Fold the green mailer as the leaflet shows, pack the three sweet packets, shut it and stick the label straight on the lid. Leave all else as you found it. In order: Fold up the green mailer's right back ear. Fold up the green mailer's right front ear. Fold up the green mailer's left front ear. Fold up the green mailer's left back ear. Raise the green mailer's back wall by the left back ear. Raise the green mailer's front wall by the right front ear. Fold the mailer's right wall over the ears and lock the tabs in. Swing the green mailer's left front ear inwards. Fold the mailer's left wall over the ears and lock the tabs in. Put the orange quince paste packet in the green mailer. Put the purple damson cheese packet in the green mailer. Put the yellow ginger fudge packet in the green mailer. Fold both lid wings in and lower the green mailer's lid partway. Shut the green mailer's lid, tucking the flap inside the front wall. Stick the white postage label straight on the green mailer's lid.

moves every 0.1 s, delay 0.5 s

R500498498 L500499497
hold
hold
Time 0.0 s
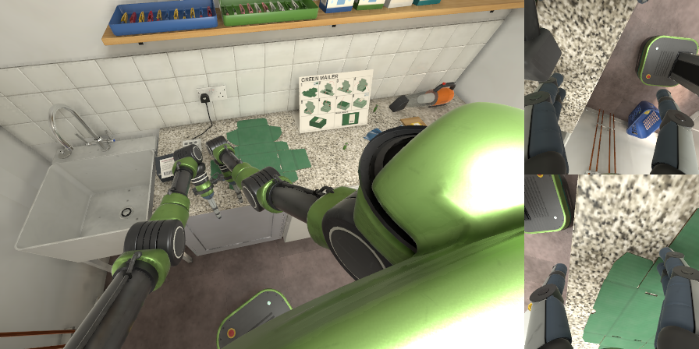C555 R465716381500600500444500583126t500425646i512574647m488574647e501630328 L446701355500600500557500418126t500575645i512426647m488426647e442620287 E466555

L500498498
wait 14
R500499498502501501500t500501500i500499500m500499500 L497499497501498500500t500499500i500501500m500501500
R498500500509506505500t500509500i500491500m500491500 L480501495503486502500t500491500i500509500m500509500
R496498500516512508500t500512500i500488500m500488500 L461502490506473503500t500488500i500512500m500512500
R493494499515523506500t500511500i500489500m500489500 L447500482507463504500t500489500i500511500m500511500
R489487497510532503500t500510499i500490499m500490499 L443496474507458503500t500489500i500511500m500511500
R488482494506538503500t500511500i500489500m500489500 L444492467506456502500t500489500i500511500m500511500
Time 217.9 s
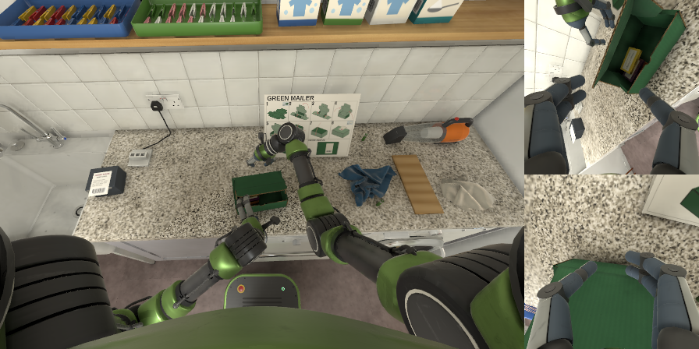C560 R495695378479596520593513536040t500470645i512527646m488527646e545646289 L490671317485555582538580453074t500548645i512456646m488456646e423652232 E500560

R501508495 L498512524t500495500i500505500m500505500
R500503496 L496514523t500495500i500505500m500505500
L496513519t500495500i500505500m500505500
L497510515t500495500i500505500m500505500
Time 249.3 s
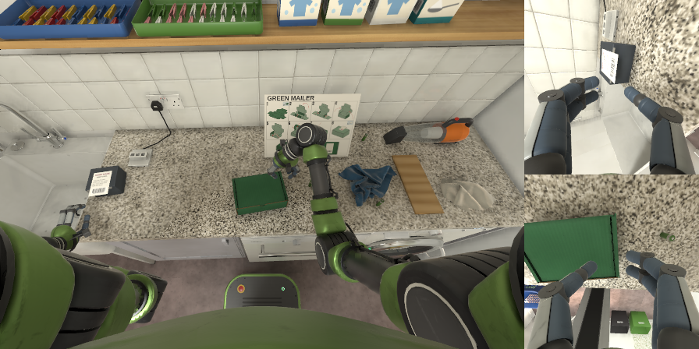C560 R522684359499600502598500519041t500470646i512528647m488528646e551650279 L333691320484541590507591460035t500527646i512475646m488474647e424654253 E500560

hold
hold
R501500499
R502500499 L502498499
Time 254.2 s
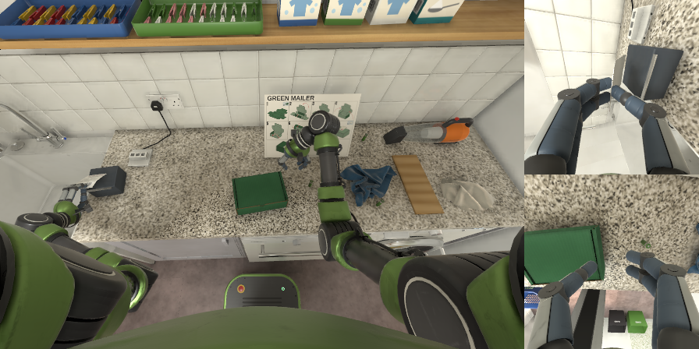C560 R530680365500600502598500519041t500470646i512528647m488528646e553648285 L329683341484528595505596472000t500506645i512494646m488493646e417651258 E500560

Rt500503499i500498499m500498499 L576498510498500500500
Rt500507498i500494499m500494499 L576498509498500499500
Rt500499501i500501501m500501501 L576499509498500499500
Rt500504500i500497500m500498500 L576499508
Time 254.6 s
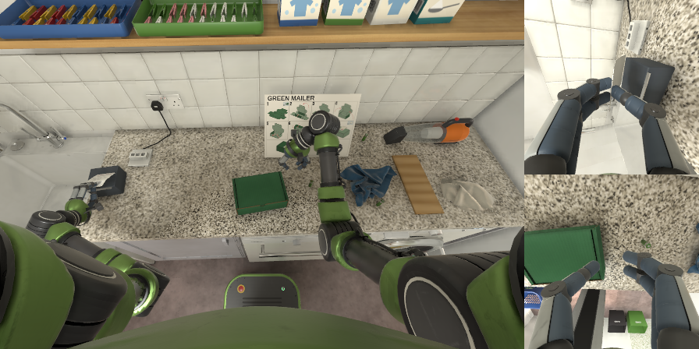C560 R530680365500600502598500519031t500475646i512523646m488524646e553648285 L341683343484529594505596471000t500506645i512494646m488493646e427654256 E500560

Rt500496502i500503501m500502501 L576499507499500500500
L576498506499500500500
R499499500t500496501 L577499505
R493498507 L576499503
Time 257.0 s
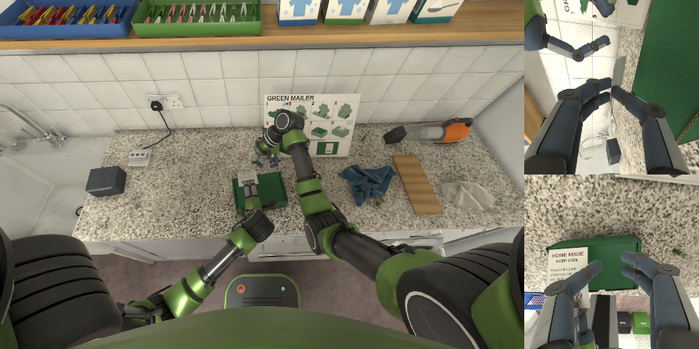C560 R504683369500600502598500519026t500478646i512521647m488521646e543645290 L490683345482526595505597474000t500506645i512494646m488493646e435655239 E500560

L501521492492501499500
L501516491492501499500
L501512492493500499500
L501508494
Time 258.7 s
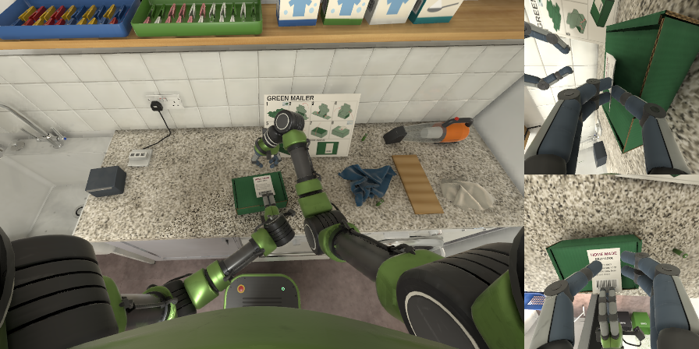C560 R503682369500600502598500519026t500478646i512521647m488521646e543645290 L504699341483537591507593463000t500506645i512494646m488493646e443656245 E500560

R496545467
R500539477
R501529487
R500519495
R500511499
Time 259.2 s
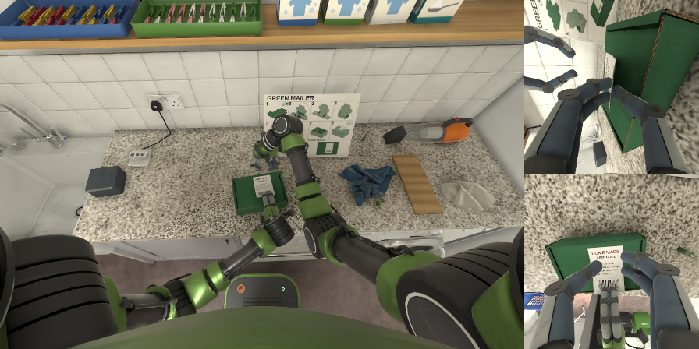C560 R502686365500600501598500519026t500478646i512521647m488521646e543647286 L503699341483537591507593463000t500506645i512493646m488493646e442656245 E500560

R499507503 Lt500491496m500509496
R499506507m500501501
R498505511
R498505513
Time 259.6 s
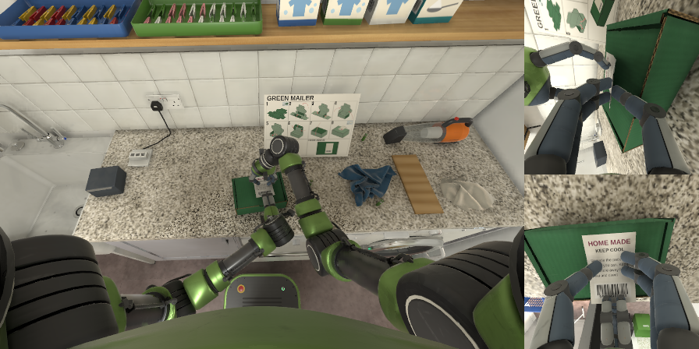C560 R501700358500600502598500519026t500478646i512521647m488521646e544650278 L503698341483537591507593463000t500506645i512494646m488493646e442656246 E500560

R498505513t500498501m500502502
R498505512m500502502
R499506508
Rt500497501i500502501m500503501
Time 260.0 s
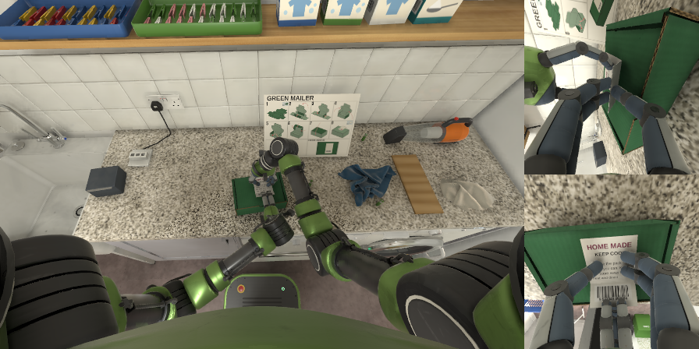C560 R500701358500600501598500519024t500479645i512521646m488520646e544650279 L503699341483537591507593463000t500507645i512494646m488494647e442656246 E500560

R501502500t500497502
R502498495t500496502i500502502m500504502
R504497485
R505498474i500502501m500503501
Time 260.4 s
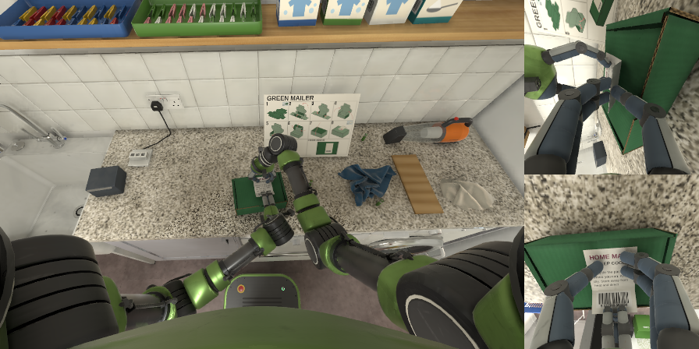C560 R499701363500600502598500519023t500479645i512520646m488520646e543648283 L503699341483537591507593463000t500507645i512494646m488494647e442656246 E500560

R504503474
R503508481t500500499i500500499 L501499498
R502512490t500502499i500499499m500501500
R501514496
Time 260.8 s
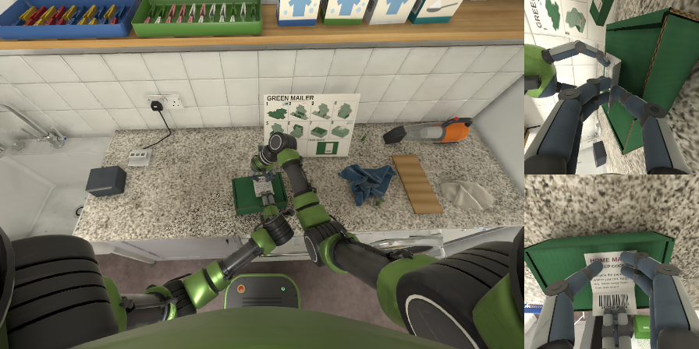C560 R499701363500600502598500519025t500479646i512521647m488521647e543648283 L503699341483538591507593463000t500507645i512494646m488494647e442656246 E500560

Ri500499500
R501513497t500501500i500499500
Rt500504499i500496499m500496499
Rt500507498i500494499m500494499
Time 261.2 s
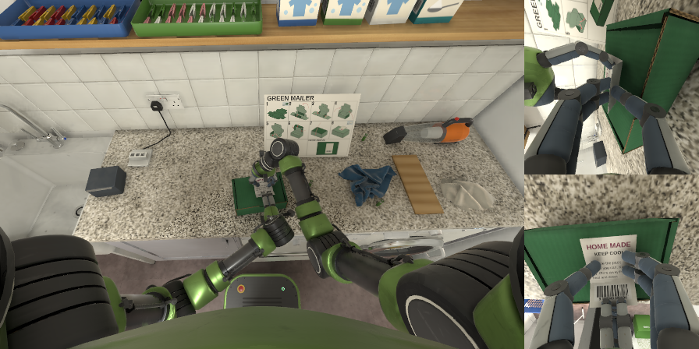C560 R501701357500600502598500519029t500476646i512522647m488522647e545651277 L503699340483537591507593463000t500507645i512494647m488493647e442656245 E500560

Rt500510497i500492498m500491498
Rt500512497i500491498m500490498
L500498500t500495498i500504498m500505498
Rt500504499i500495500m500494500 Lt500501500i500501500m500501500
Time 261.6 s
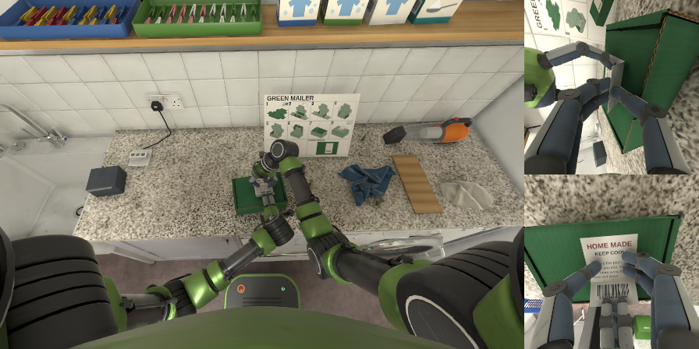C559 R501701357500600503598500519029t500477645i512522646m488523646e545651277 L503699341483537591507593463000t500507645i512494647m488493647e443656246 E500560

Rt500499501i500499501m500498501 L500496501t500502500i500498500m500498500
R500510497t500496502i500502502m500501502 L500496501t500503500i500497500m500497500
Rt500494502i500503502m500502502 L500496501t500503500i500496500m500496500
Rt500493503i500504503m500503503 L500496501t500507500i500492500m500492500
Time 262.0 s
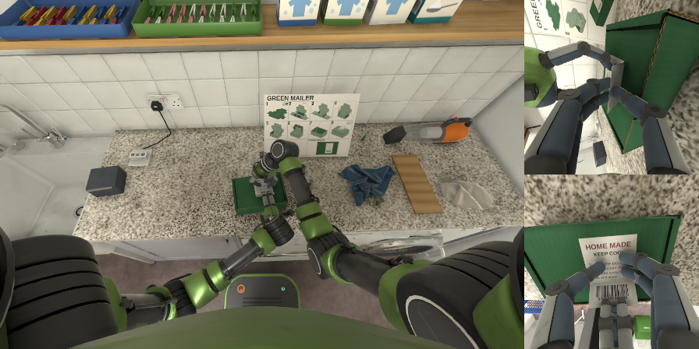C560 R501702357500600503598499519017t500485643i512517644m488519644e545651277 L503699341483537591507593463000t500507645i512493647m488493647e442656246 E500560

Ri500505503m500504503 L500496501t500515500i500486500m500486500
Rt500492503 L500496502t500517499
Rt500492503 L499496502t500516499
Ri500506502m500505502 L499497503t500513500
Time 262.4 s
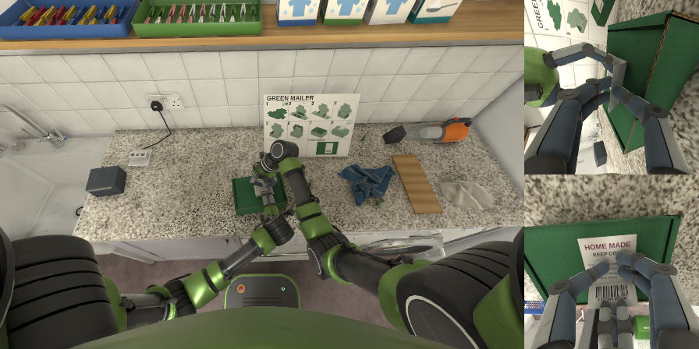C560 R501702357500600503598499519009t500488642i512514643m488515643e545651277 L503698342483537591507593463001t500510645i512492647m488492647e442656246 E500560

L499497503
Rt500492503 L499498502
Ri500506503 L499499501t500503502
Rm500505503 L500500498t500501502
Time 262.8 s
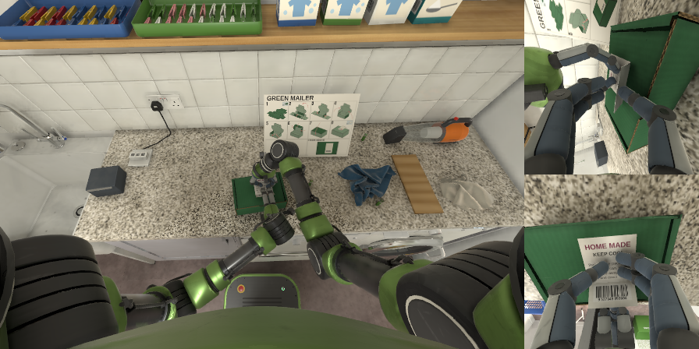C559 R501702357500600503598499519010t500487642i512514644m488515644e545651277 L503696342483537591507593464022t500520645i512481647m488481647e443656247 E500560

L500501495t500499502
L501501492t500498501
L501500490t500497501
L502500487t500495500
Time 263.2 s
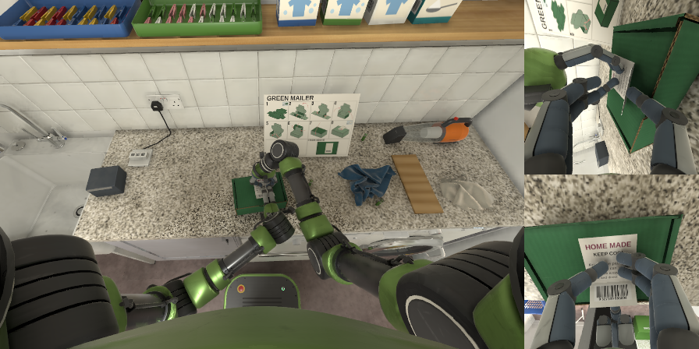C559 R501702357500600503598500519011t500487642i512515644m488516644e545651277 L503695342483537591507593463036t500530644i512477647m488477647e443656247 E500560

L503499483t500494499
L504499478t500493498
L505499471t500492497
L506498464t500491497
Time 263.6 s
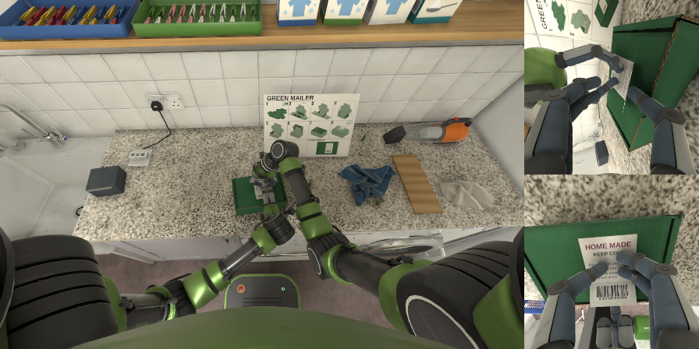C560 R501702357500600503598500519012t500486642i512515644m488516644e545651277 L503695341483537591507593464037t500531646i512477647m488477647e442656246 E500560

Rt500495503i500504503m500504503 L506498467t500491496
L505498476t500490496
Lt500494498
Lt500501501
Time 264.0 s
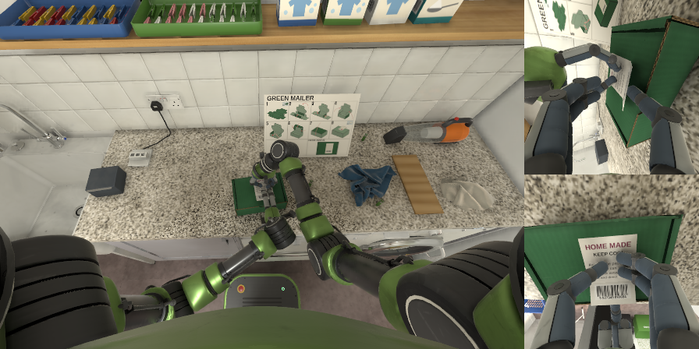C560 R501702356500600502598500519012t500486642i512515644m488515644e545651276 L504695338482536592507593464036t500530648i512477647m488477647e441656245 E500560

Lt500503501
hold
hold
L500500501
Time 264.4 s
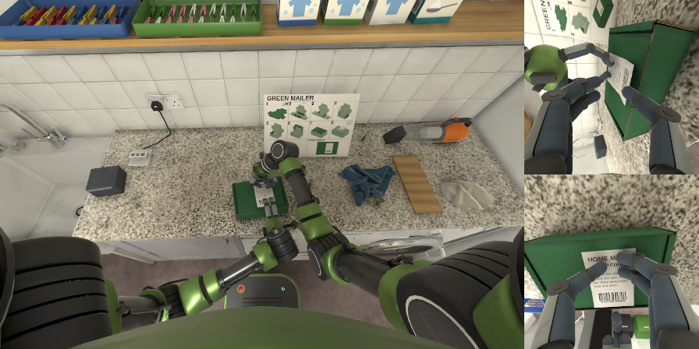C559 R501702356500600502598500519013t500485643i512515644m488515644e545651277 L506695329483536592507593464028t500522645i512477647m488477647e438656245 E500560

L500500502
L501501503
hold
hold
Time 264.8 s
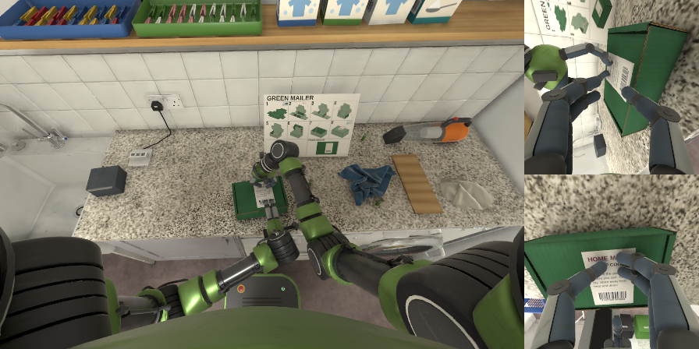C559 R501702357500600502598500519013t500485643i512514644m488515645e545651277 L506695328483537591507593464029t500523645i512477647m488477647e438656245 E500560

hold
R500508497499501499500 L482493491499500499500
R499505493 L464485481
R500504487 L448481474497499497500
R501504481 L441480474496499496500
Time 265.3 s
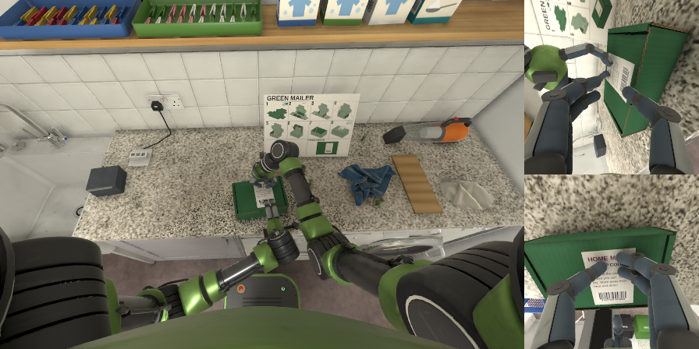C559 R501702357500600502598500519013t500485643i512514644m488515645e545651278 L506695329483537591507593464029t500524645i512477647m488477647e438656245 E500560

R503505476t500493502i500506502m500505502 L438482475494498494500
R505505474i500505501m500504501 L437483476493497493500
R506505475 L437485479492496492500
R506505477 L437486481492496492500
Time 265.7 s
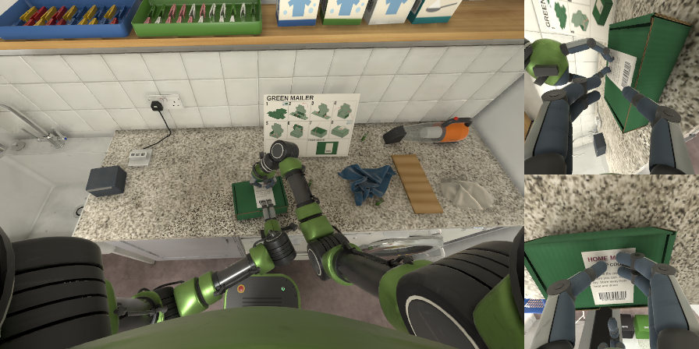C560 R500701356500600502598500518013t500485643i512514645m488515645e545651276 L501693326483538591507593463029t500524645i512477647m488477647e433655242 E500560

R505505480 L439486483492496492500
R504505481 L442487483492496492500
R504505480 L457489486
R505505479 L475493491497498497500
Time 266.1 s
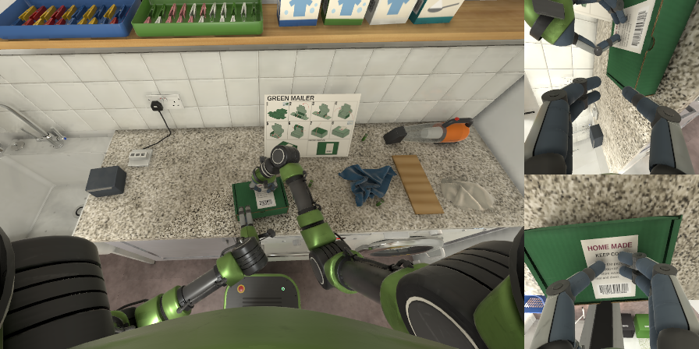C560 R501701350500600502598499518019t500482644i512518646m488518646e547653270 L482687317484545588514589457029t500524645i512477647m488477647e417650229 E500560

R505505479 L491497496
R505505481
R504505485
R503504490
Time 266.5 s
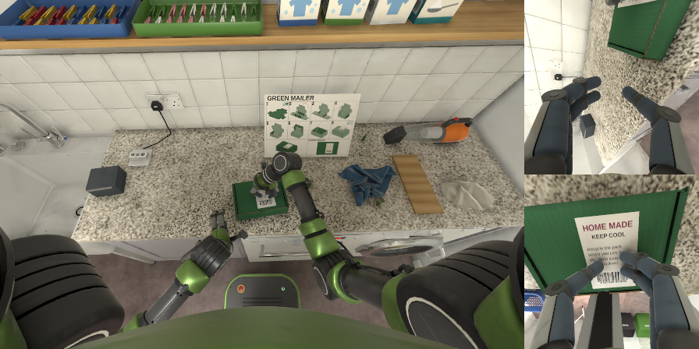C560 R502702344500600502598500518022t500480645i512520646m488519646e549654265 L462683311485555582524583449029t500524645i512477647m488477647e413641207 E500560

R502492494
R502476496
R513464503502500500500m500501500
R530462511506500501500
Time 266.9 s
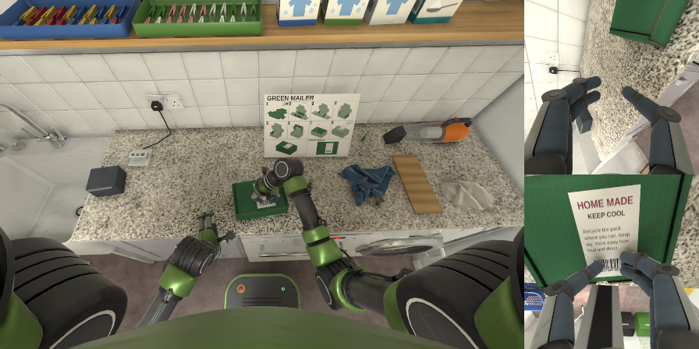C560 R503702338500600502598500518023t500480645i512520646m488519646e550655260 L455682310486558581527581447029t500524645i512477647m488477647e418638198 E500560

R541469515508500501500
R533480511506500501500
hold
hold
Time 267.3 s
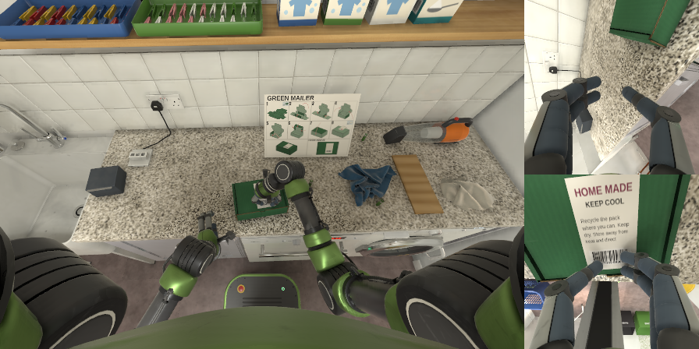C560 R504700336500600501598499518025t500479645i512520646m488520647e551655258 L455682309485558580527581447029t500524645i512477647m488477647e418638198 E500560

hold
hold
R512493504503500500500
R526487509505500501500 L500500498
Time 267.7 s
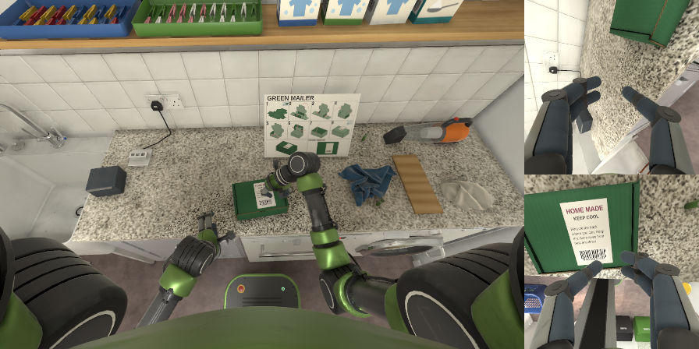C560 R514689340499600508598500518025t500478645i512520646m488521647e552656257 L455682309485558580527581447029t500524645i512477647m488477647e418638198 E500560

R540480515508500502500
R548476518509500502500
R552473519510500502500
R551473518510500501500
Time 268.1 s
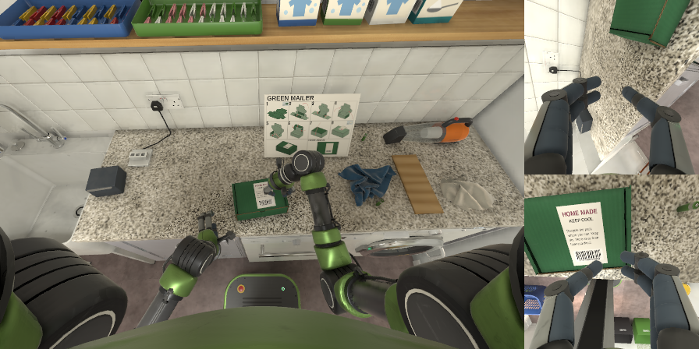C560 R515688340499600509598499518025t500478645i512520646m488521647e552656257 L455682309485558580527581447029t500524645i512477647m488477647e418638198 E500560

R537480513
R521489507
hold
hold
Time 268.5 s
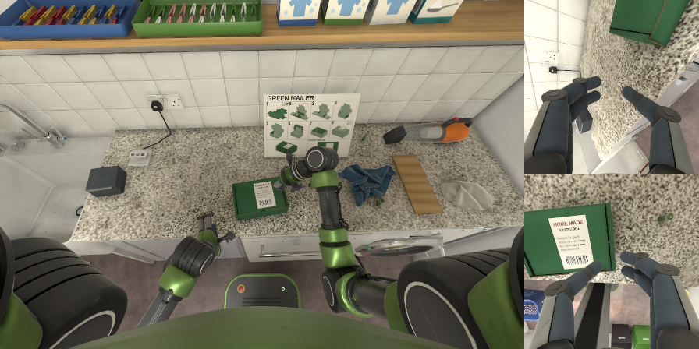C560 R526683345497599516598500518025t500478645i512520646m488521647e554656258 L455682309485558580527581447029t500524645i512477647m488477647e418638198 E500560

hold
hold
hold
hold
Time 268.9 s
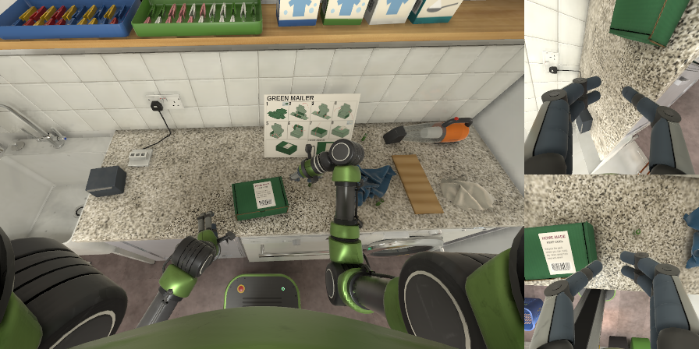C560 R539676350496597525598500518025t500478645i512520646m488521647e555655260 L455682309485558580527581447029t500524645i512477647m488477647e417638198 E500560

L501499497
hold
R500500499
hold
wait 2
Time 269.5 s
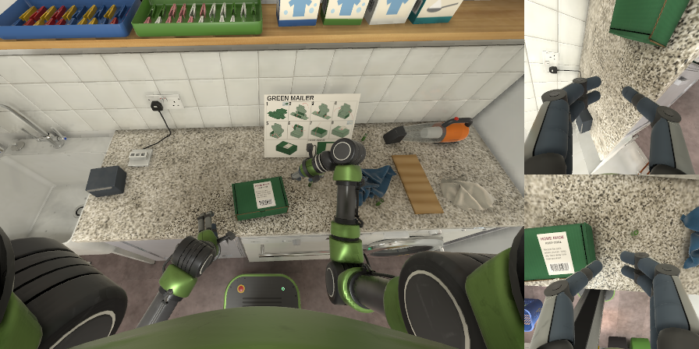C560 R539675350496597525598499518025t500478645i512520646m488521647e555655260 L455682309485558580527581447029t500524645i512477647m488477647e418638198 E500560

hold
hold
hold
hold
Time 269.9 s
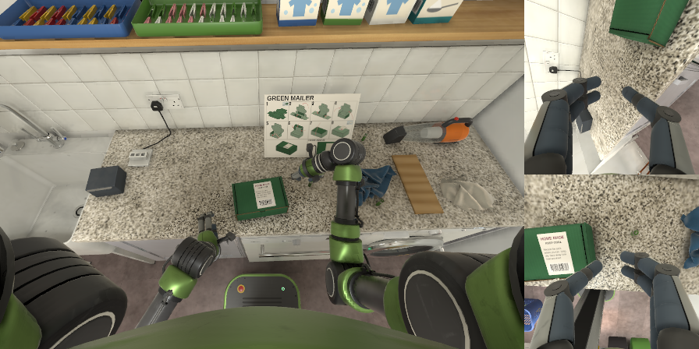C560 R539675350496597525598499518025t500478645i512520646m488521647e555655260 L455682309485558580527581447029t500524645i512477647m488477647e417637198 E500560

hold
hold
hold
hold
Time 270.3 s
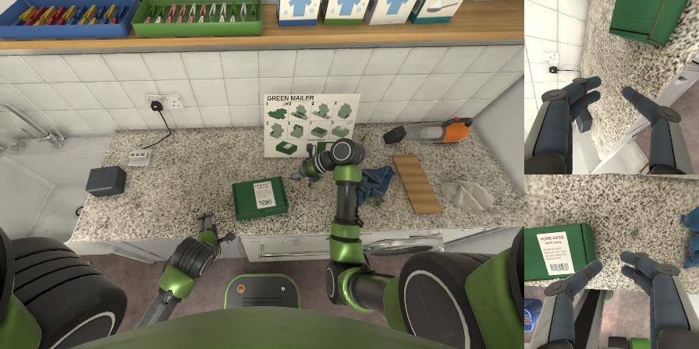C560 R539676350496597525598499518025t500478645i512520646m488521647e555655260 L455682309485558580527581447029t500524645i512477647m488477647e417637198 E500560

hold
hold
hold
hold
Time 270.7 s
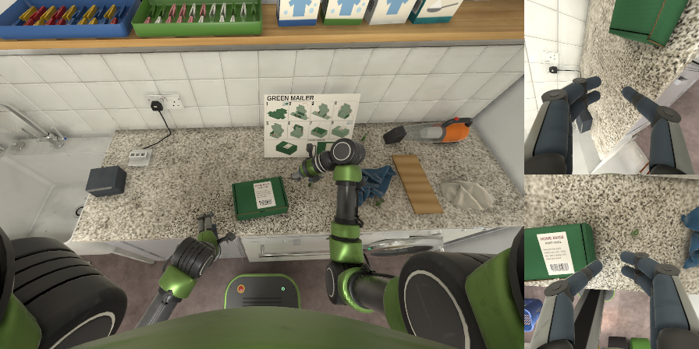C560 R539676350496597525598499518025t500478645i512520646m488521647e555655260 L455682309485558580527581447029t500524645i512477647m488477647e417637198 E500560

done
